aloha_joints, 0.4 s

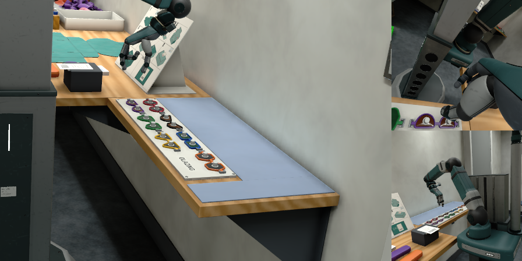R joints 107 26 84 109 -170, -79 -384 145, -9 7 -99, 42 91 3, 28, tips 15 17 125, 15 77 125, 7 43 74. Torso joints 485. Base. Camera -1992 198 653, 87 -37 -33, -35 -93 11
[1.866, 0.461, 1.459, 1.902, -2.965, 0.30, 0.015, 0.017, 0.125, 0.015, 0.077, 0.125, 0.007, 0.043, 0.074, 0.485, 0.000, 0.000, 0.000]

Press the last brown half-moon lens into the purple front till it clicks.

[1.863, 0.460, 1.463, 1.898, -2.969, 0.30, 0.015, 0.016, 0.125, 0.015, 0.077, 0.125, 0.007, 0.043, 0.074, 0.485, 0.000, 0.000, 0.000]
